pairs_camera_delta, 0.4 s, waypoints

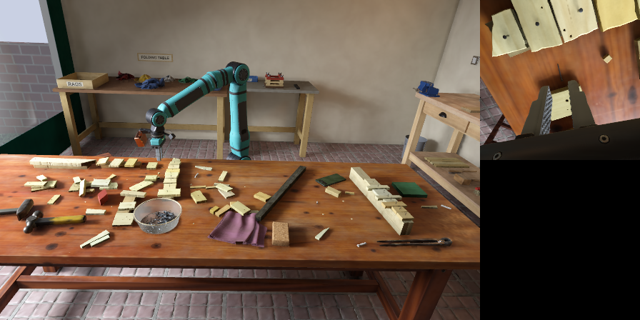R -433 -14 1628, -3 90 43, -5 43 -90, 22. Base. Camera 1543, 4 -90 -44

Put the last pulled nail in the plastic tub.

position x=+3 y=+46 z=+21 rotation rx=+0.6 ry=-0.6 rz=+0.1 | base forward=+0 left=+0 turn_left=+0.0
